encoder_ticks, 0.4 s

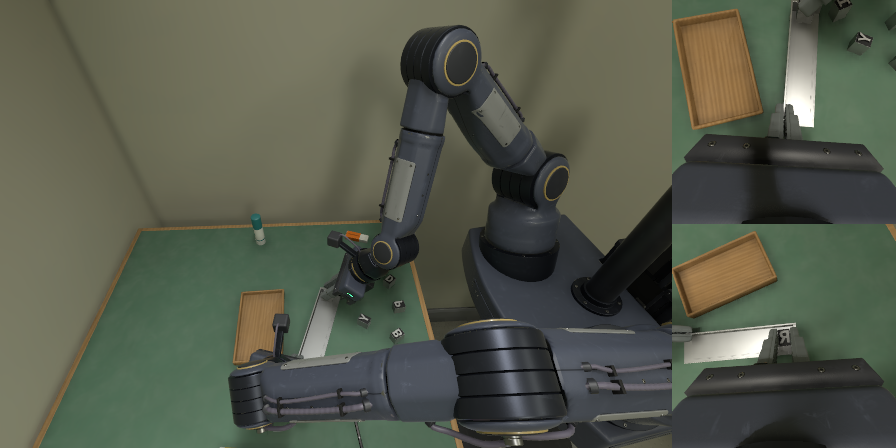R joints -16 48 -3 119 70 -39 140, 490 -164 840, 52 -25 -82, -44 -90 0, 17. L joints -9 75 -2 52 18 67 67, 580 -25 822, -24 -52 -82, -91 42 0, 2. Torso joints 519. Camera 563 283 1506, -14 -69 -71, -98 20 0
1868,2591,2011,3407,2842,1601,3642,17,1945,2900,2021,2635,2249,2809,2809,2,519

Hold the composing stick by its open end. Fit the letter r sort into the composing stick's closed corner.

1885,2596,2004,3399,2822,1610,3644,0,1945,2900,2021,2634,2249,2809,2809,0,519
